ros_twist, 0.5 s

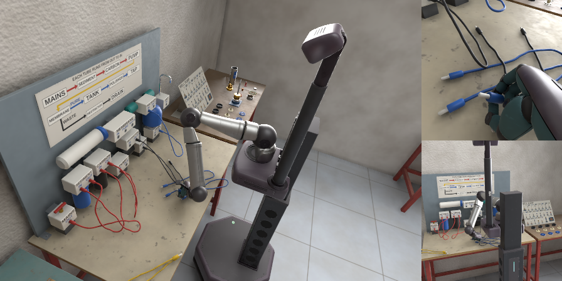R 389 167 20, 48 8 -87, 19 -98 1, 0, tips 17 44 105, 19 51 107, 7 46 62, -10 43 56, -22 42 50. Base. Camera 44 1063 1161, 19 -76 -62, -93 -35 14

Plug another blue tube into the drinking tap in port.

twist: {linear: {x: 0.013, y: 0.115, z: -0.006}, angular: {x: 0.03, y: 0.01, z: 0.73}}
gripper: {position: 0.000}
thumb: {thumb_x: -0.002, thumb_y: -0.014, thumb_z: 0.016}
index: {index_x: -0.004, index_y: 0.012, index_z: 0.015}
middle: {middle_x: 0.000, middle_y: 0.000, middle_z: 0.000}
ring: {ring_x: 0.000, ring_y: 0.003, ring_z: -0.003}
little: {little_x: 0.000, little_y: 0.000, little_z: 0.000}
cmd_vel: {linear: {x: 0.000, y: 0.000}, angular: {z: 0.000}}
